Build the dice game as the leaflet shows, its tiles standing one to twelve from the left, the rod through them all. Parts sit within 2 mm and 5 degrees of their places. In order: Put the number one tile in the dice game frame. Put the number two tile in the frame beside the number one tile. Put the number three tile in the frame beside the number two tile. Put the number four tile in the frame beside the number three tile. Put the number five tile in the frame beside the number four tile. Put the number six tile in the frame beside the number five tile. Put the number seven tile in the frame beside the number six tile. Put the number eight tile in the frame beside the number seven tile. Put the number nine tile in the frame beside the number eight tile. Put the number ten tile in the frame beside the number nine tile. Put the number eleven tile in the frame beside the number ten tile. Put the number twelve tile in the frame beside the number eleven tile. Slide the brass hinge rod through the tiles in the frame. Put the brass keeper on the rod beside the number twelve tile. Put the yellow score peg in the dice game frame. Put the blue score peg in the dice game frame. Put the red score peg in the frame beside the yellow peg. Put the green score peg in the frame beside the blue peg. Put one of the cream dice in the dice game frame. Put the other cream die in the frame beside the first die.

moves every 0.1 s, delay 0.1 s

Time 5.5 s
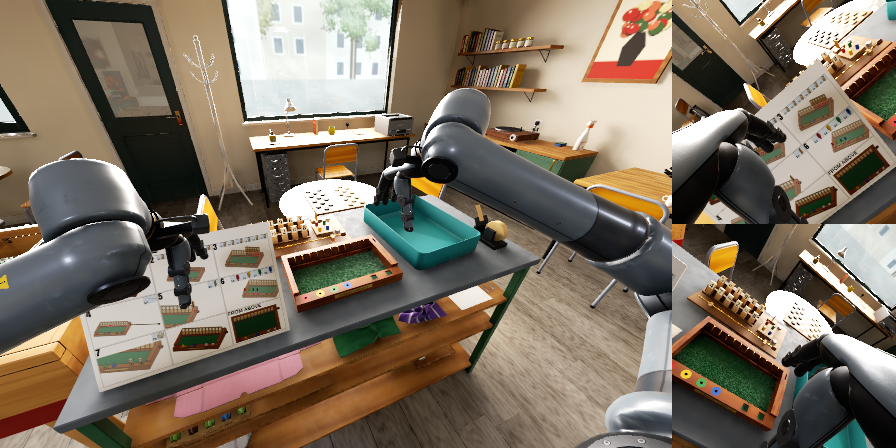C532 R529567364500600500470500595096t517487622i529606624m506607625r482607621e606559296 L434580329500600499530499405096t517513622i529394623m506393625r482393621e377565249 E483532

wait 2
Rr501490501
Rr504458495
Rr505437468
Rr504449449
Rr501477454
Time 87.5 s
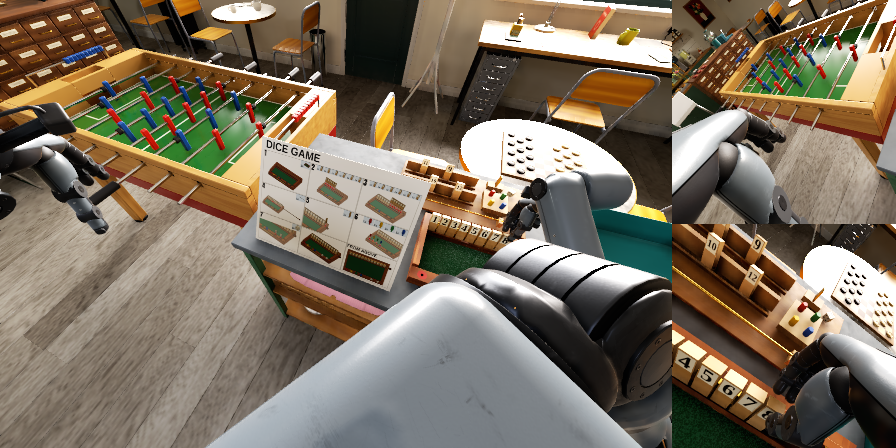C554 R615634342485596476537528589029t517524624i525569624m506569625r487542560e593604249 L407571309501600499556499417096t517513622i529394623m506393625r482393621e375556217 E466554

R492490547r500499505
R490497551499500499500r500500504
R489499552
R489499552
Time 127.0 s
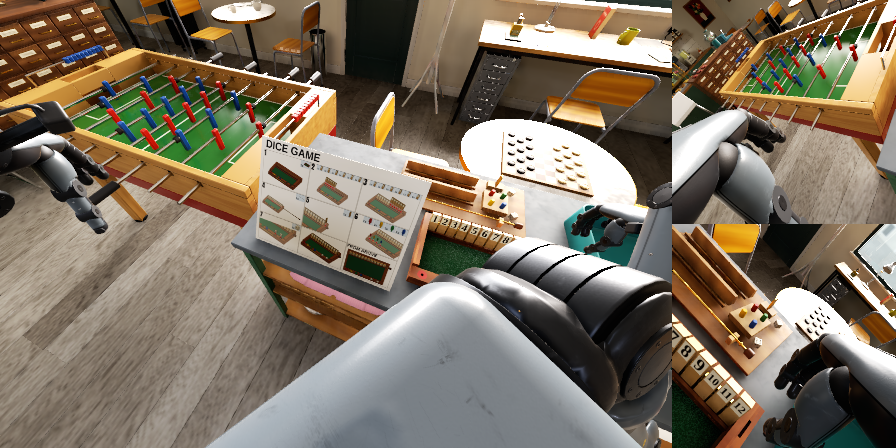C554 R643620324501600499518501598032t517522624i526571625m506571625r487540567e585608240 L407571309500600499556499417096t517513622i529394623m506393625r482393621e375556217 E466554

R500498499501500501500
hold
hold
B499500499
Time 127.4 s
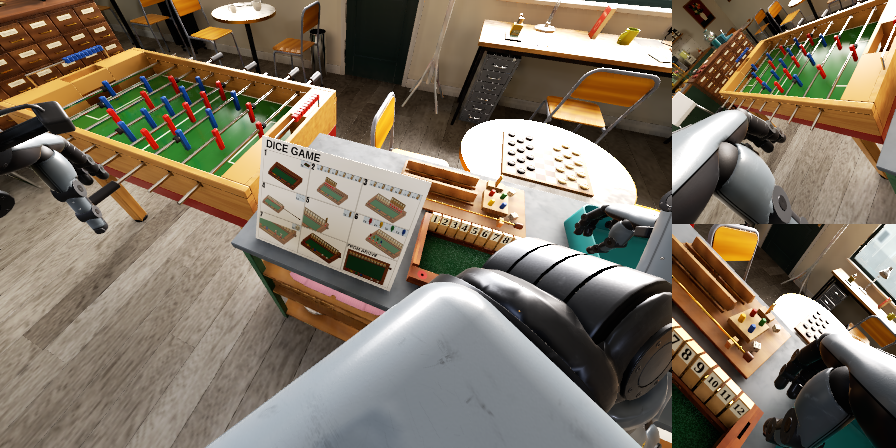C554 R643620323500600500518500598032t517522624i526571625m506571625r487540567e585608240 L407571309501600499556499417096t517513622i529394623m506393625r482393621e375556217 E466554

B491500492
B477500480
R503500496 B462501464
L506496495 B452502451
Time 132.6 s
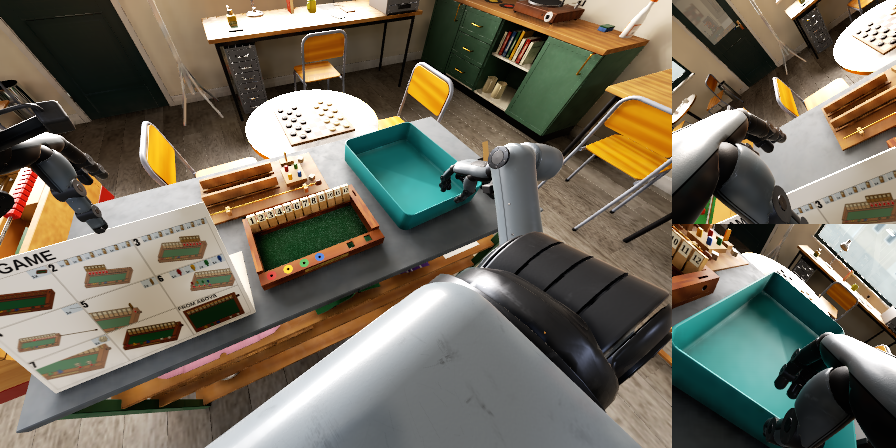C554 R582630370497600505455494589032t517522624i526571625m506571625r487540567e581615265 L407571309500600499556499417096t517513622i529394623m506393625r482393621e375556217 E466554

hold
R500501500t500503500i500498500m500497500
R500506501t500505500i500495500m500495500
R500512501m500495500
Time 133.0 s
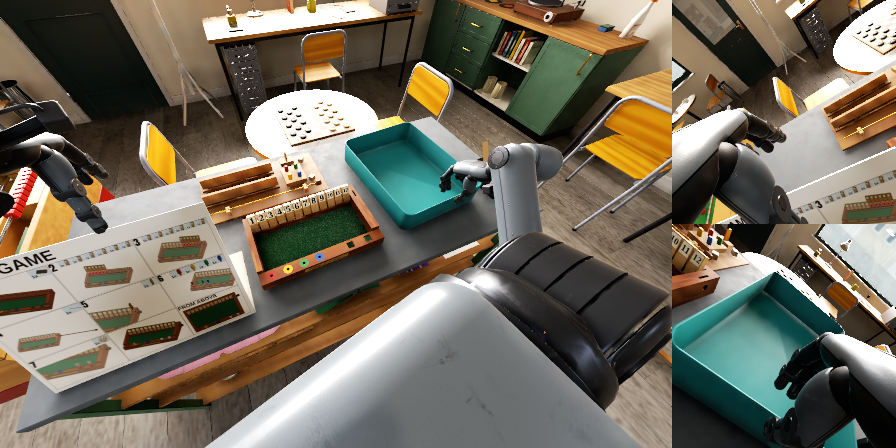C554 R582631370497600505455494589029t517524624i526570625m506569625r487540567e581615265 L407571309501600499556499417096t517513622i529394623m506393625r482393621e375556217 E466554

R500516501t500504500i500495500m500495500
R500517501t500504500i500495500m500495500
R500515501i500495500m500495500
R499513500500499500500t500504500i500495500m500495500
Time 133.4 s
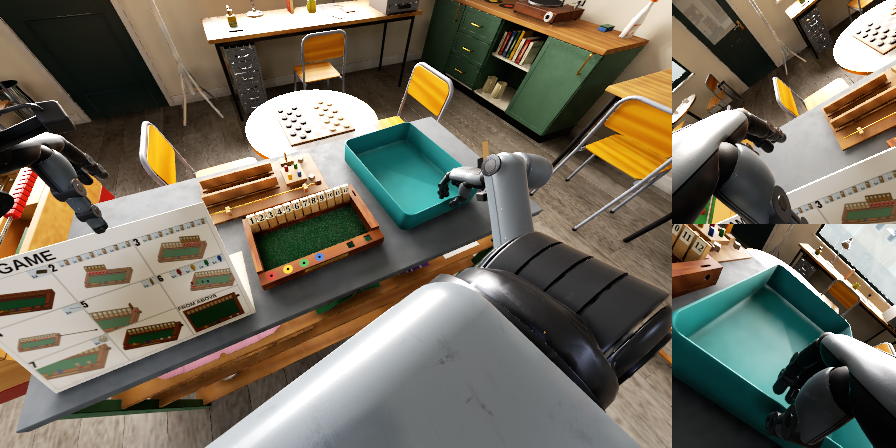C554 R582638370497600505455494589017t517529624i525564625m506563625r487540567e580616264 L407571309501600499556499417096t517513622i529394623m506393625r482393621e375556217 E466554

R500509500t500504500i500495500m500495500
R500506500t500504500i500495500m500495500
Rt500504500i500495500m500495500
Rt500504500i499495500m500495500
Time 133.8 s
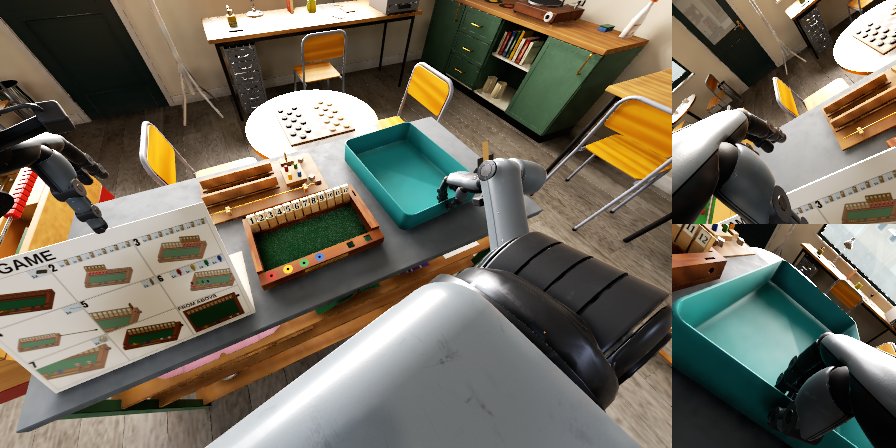C554 R581641371497600505454494589006t517534624i524557625m506556625r487540567e579616264 L407571309500600499556499417096t517513622i529394623m506393625r482393621e375556217 E466554

Rt500505500i499494500m500495500
Rt500503499i500499499m500499499
Rt501509497i500497498m500497498r500500498
Rt502516493i500494496m500494495r500500497
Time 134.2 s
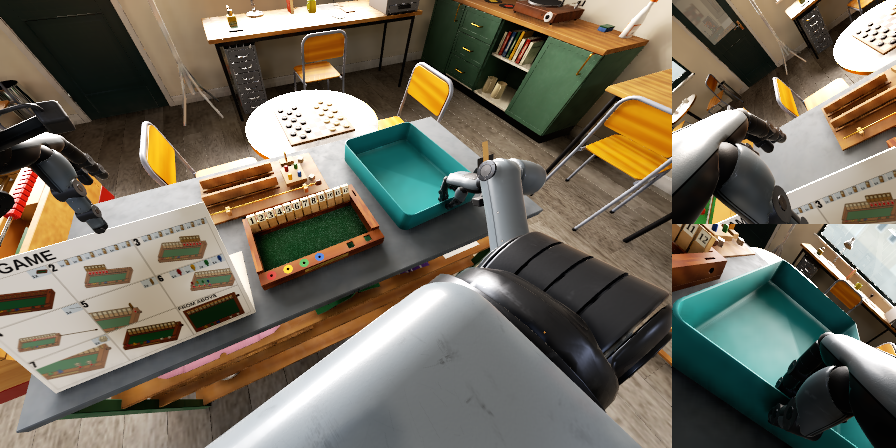C554 R581641371497600505454494589001t517536624i524554624m506554624r487540566e579616264 L407571309500600499556499417096t517513622i529394623m506393625r482393621e375556217 E466554

R499500502t502518493i499492497m500492496
R498499504i499491497m500491496r500500497
R497499506t502517494m500491496r500500497
R496499508r500500497
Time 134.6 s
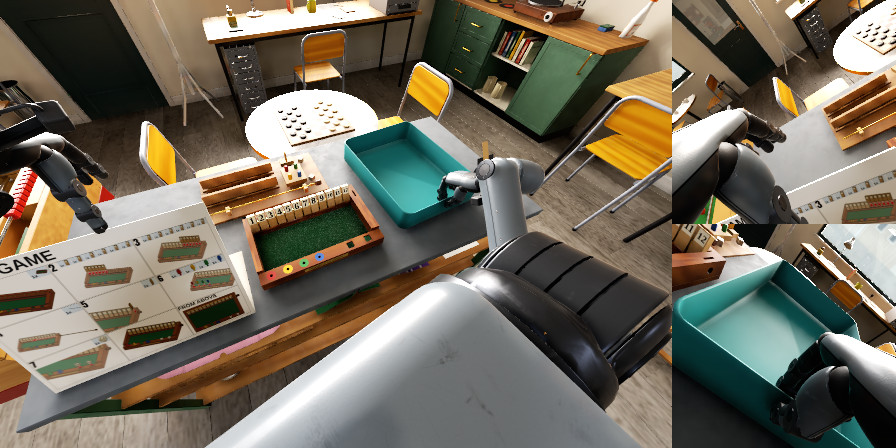C554 R581641372497600505454494589000t517537623i524553624m506553624r487540563e579616264 L407571309500600499556499417096t517513622i529394623m506393625r482393621e375556217 E466554

R494500510r500500497
R494500511
R496499507r500501497
hold
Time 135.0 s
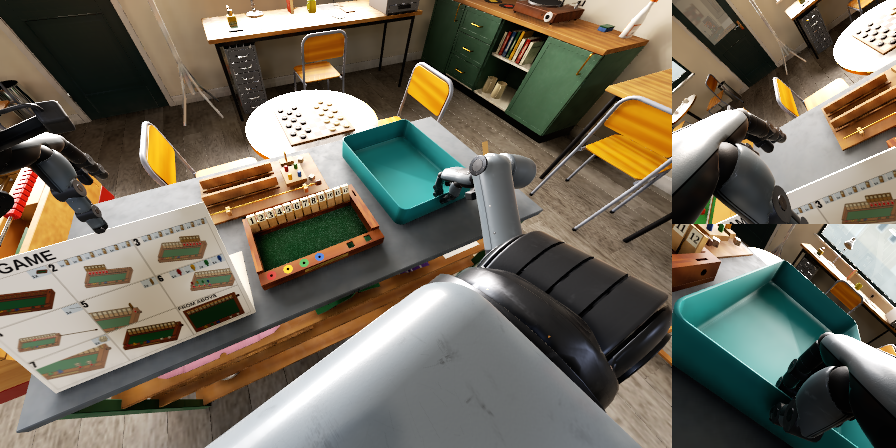C554 R579641376497600505454494589000t517537623i524553624m506552624r487541559e578616268 L407571309500600499556499417096t517513622i529394623m506393625r482393621e375556217 E466554

hold
Rr500501499
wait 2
R497500506
R494500512
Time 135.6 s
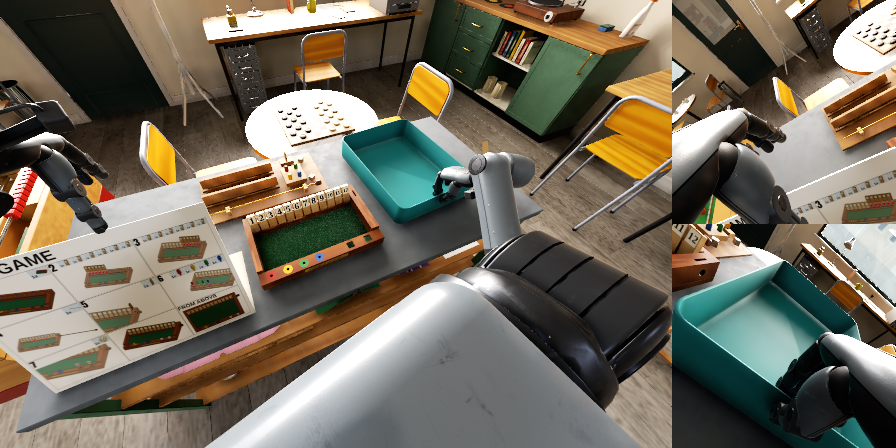C554 R578641376497600505454494589000t517537623i524553624m506553624r487542557e578616268 L407571309500600499556499417096t517513622i529394623m506393625r482393621e375556217 E466554

R490500518
R488500522e493500521
R487500525
R487500525
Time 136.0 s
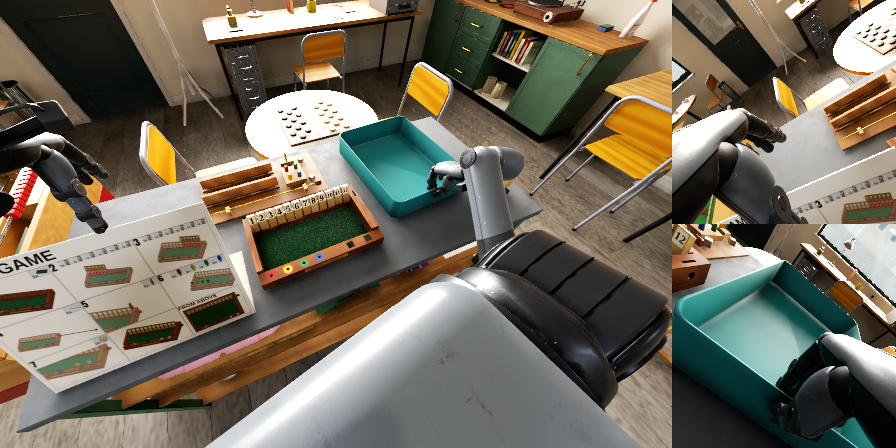C554 R574641385497600505454494589000t517537623i524553624m506552624r487542557e576616278 L407571309500600499556499417096t517513622i529394623m506393625r482393621e375556217 E466554

R487500525
R486500525
R487500526
R486501526
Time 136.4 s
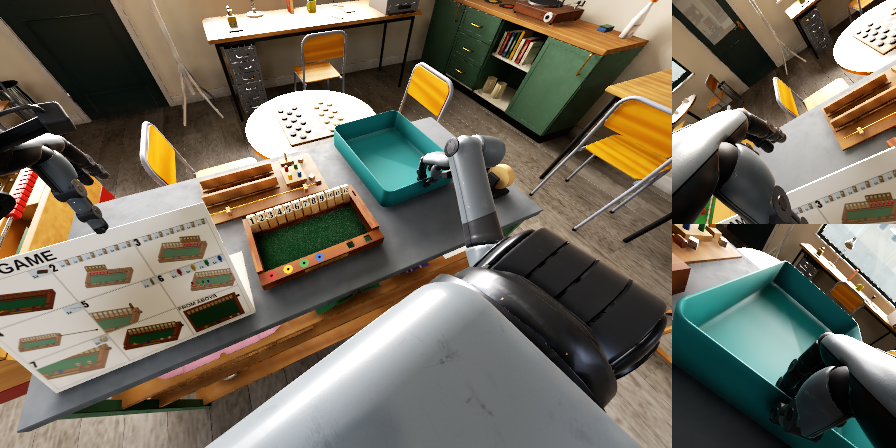C554 R568641396497600505454494589000t517537623i524553624m506552624r487542557e574614289 L407571309500600499556499417096t517513622i529394623m506393625r482393621e375556217 E466554

R486501525
R486501525
R487501525
R487501525
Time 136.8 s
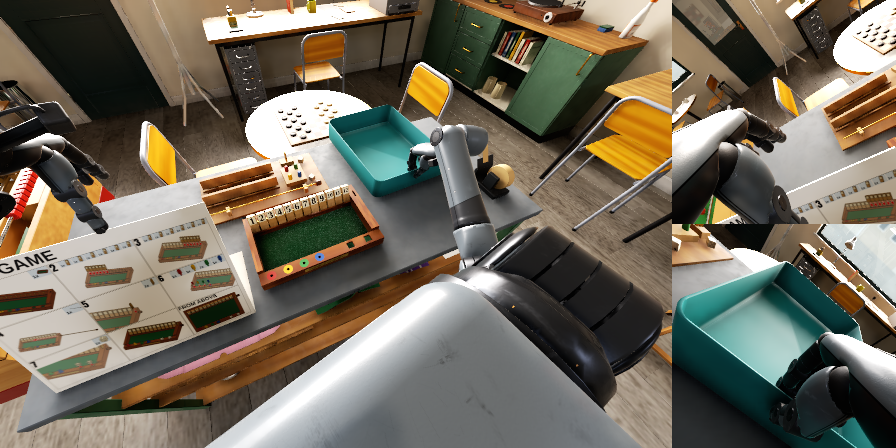C554 R563641407497600505454494589000t517537623i524553624m506552624r487542557e570611299 L407571309500600499556499417096t517513622i529394623m506393625r482393621e375556217 E466554

R486501526
R487501526
R488501524
R488501521
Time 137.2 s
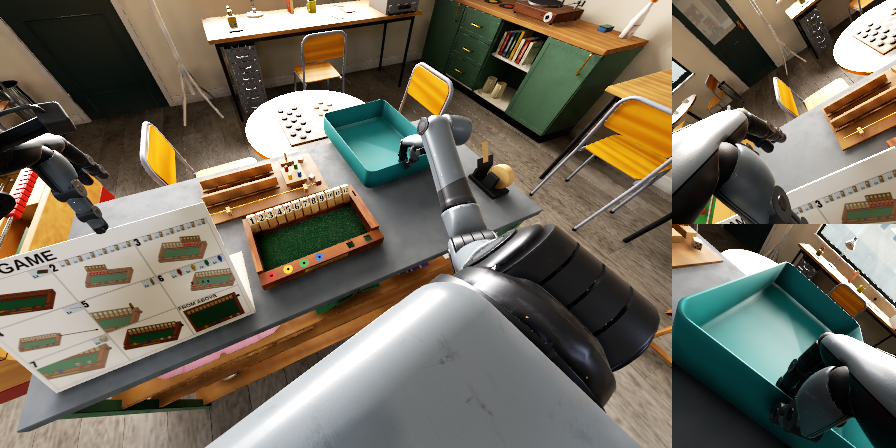C554 R557641418497600505454494589000t517537623i524553624m506552624r487542557e566607309 L407571309500600499556499417096t517513622i529394623m506393625r482393621e375556217 E466554

R491501517
R494501512
R497501506
hold
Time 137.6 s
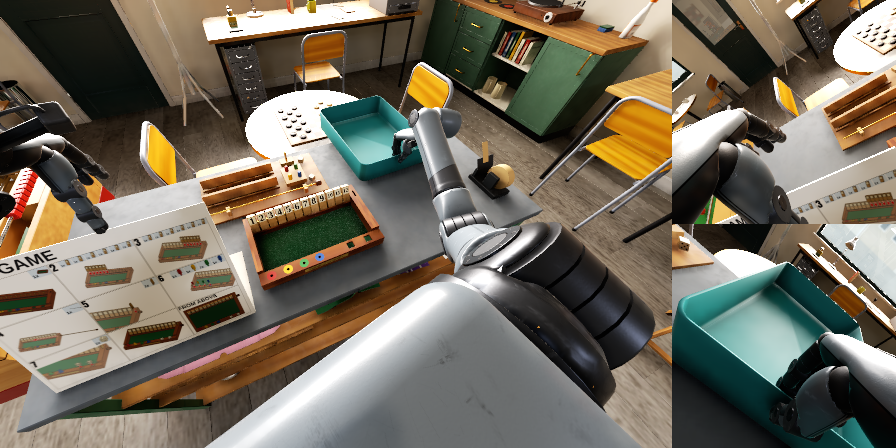C554 R554641425497600505454494589000t517537623i524553624m506552624r487542557e563604314 L407571309500600499556499417096t517513622i529394623m506393625r482393621e375556217 E466554

hold
Rt502514495i500494497m500494497r500501500
Rt501505499i500498499m500498499r500501500
Rt500499500i500501500m500501500r500499500
R499500500t500499500i500501500m500501500r500499500
Rt500498500i500502500m500502500
R500500500t500498500i500502500m500502500
Rt500495500i501507500m500507500r500500502
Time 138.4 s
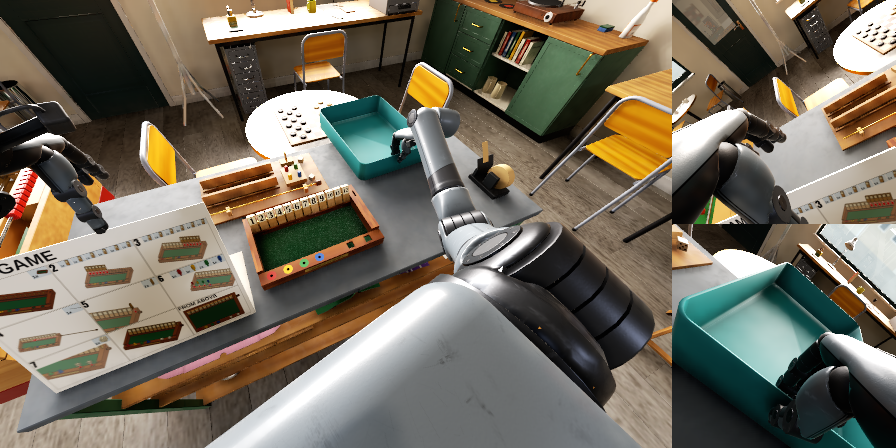C554 R553641425497600505454494589004t517534624i524555624m506554624r487542557e563604313 L407571309500600499556499417096t517513622i529394623m506393625r482393621e375556217 E466554

R500496500t500489500i501512500m500513500r500499505
R500488500i501513500m500513500r500499505
R499480500t500494500m500509500r500499506
R490474497500501500500r500499505
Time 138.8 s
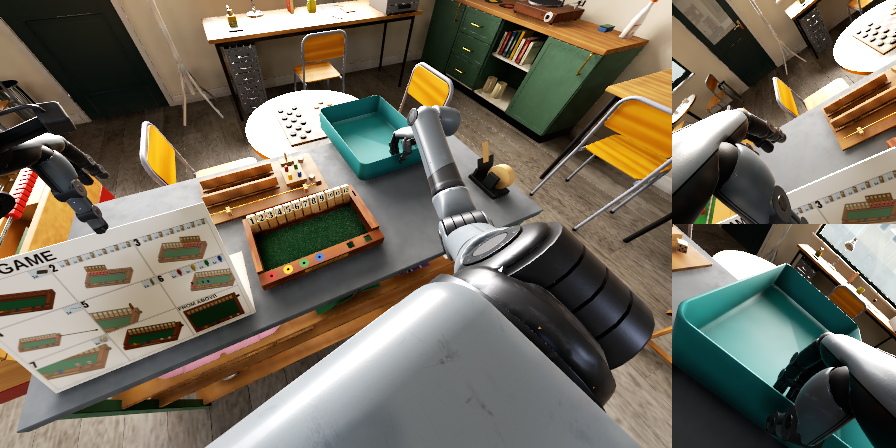C554 R553638425497600505454494589026t517525624i525567624m506567624r487541562e564603314 L407571309501600499556499417096t517513622i529394623m506393625r482393621e375556217 E466554

R479472493499503500500
R467481489498505500500r500500502
R460492486498506500500
R464498487499506501500e483514491
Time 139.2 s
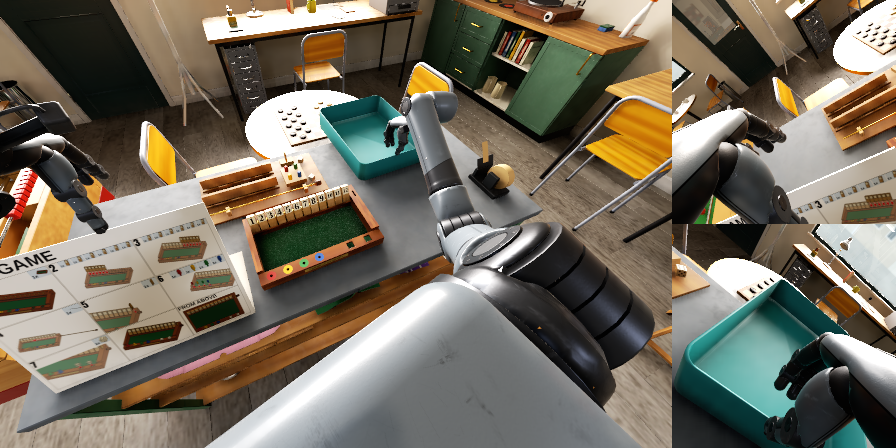C554 R545629422497600504458495591029t517524624i526570624m506570624r487540566e562605313 L407571309500600499556499417096t517513622i529394623m506393625r482393621e375556217 E466554

R472500490499505501500
R485500495
R495500498
hold
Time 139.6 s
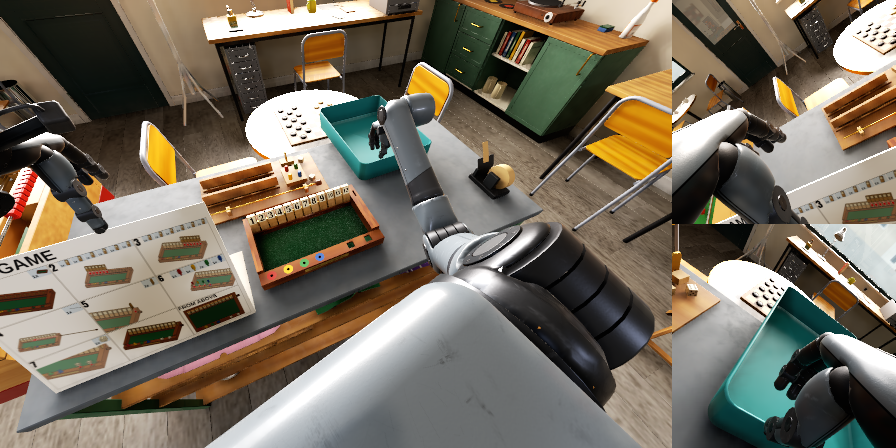C554 R533628417497600503465496593029t517524624i526570624m506570624r487540566e556609310 L407571309501600499556499417096t517513622i529394623m506393625r482393621e376556217 E466554

hold
hold
Rt500496501i500506502m500497498
Rt500485502i502517503m500484487
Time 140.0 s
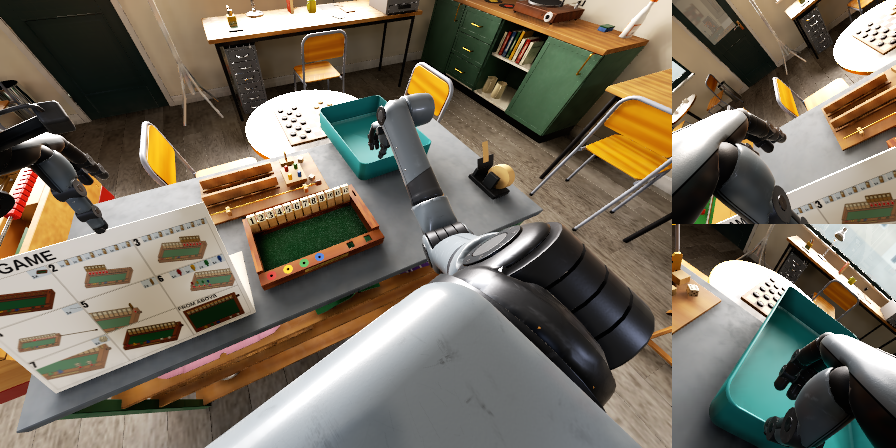C554 R532628417497600503464496593031t517523624i526571625m506569624r487540566e556609310 L407571309501600499556499417096t517513622i529394623m506393625r482393621e375556217 E466554

Rt500474500i502524501m500475468
Rt501470498i503528498m500481463
Rt500477497i502519497m500492471
Rm500498482
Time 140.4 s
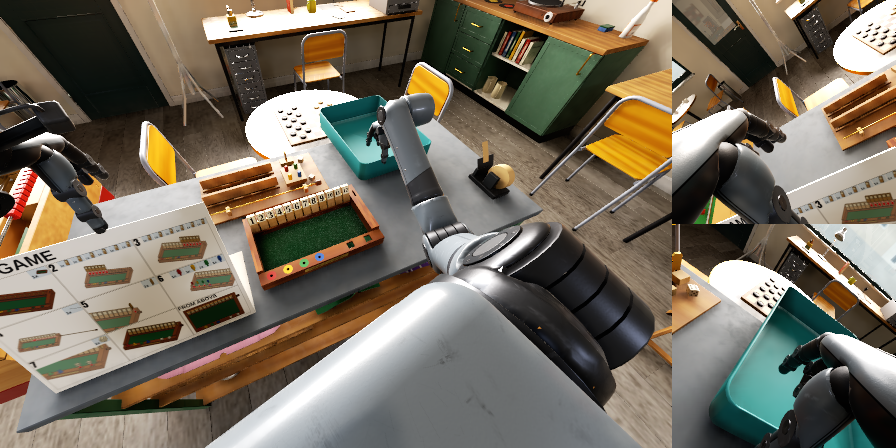C554 R532628417497600503464496593061t517495624i528599625m506545588r487540566e556609310 L407571309500600499556499417096t517513622i529394623m506393625r482393621e375556217 E466554

hold
Rm500499495
R499500500t500502501i500498501m500500498
R491501497500502500500t500508502i499492501
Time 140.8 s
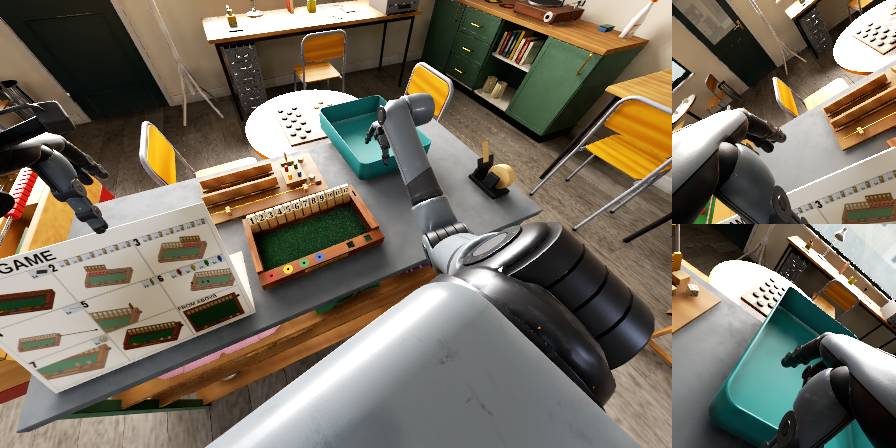C554 R532628417497600503464496593070t517487622i529605624m506544575r487540566e556609310 L407571309500600499556499417096t517513622i529394623m506393625r482393621e375556217 E466554

R480502493499504500500t500511502i499489501
R468503488499505500500t500513501i499488500
R458503485499506500500i499489494
R454503483498507500500i499488489
